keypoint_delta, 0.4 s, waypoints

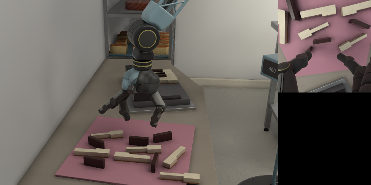R 1 517 1018, -4 100 2, -92 -4 39, 72, tips 0 -49 176, 30 125 156, 0 46 178, -30 118 163. Base. Camera 610, 0 39 92, 100 0 0

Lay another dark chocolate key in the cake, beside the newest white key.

R493518473508500510490499484t500500500i500499500m500500500r500506494 B500500500
